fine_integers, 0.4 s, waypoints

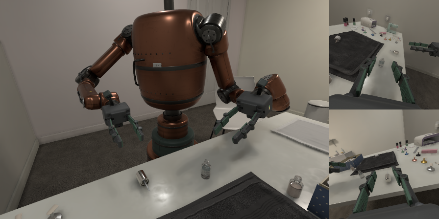R 520 200 107, 38 90 -20, 92 -39 0, 56. L 339 445 120, 88 -26 -39, -28 -96 0, 56. Camera 798 561 367, -73 -58 -36, -61 79 -3
52002,19974,10686,-16668,-11093,-13680,5570,33872,44459,11974,24738,-3580,16356,5625

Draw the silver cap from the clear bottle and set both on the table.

51978,20015,10668,-16638,-11081,-13683,5570,33723,44531,12256,24713,-3587,16372,5630
